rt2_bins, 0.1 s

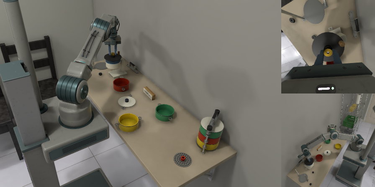R 527 505 185, -1 -2 -100, 95 -32 0, 28. Base. Camera -207 -902 957, 47 67 -58, 83 -55 4

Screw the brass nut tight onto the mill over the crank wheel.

0 128 128 128 128 128 89 214 128 128 128
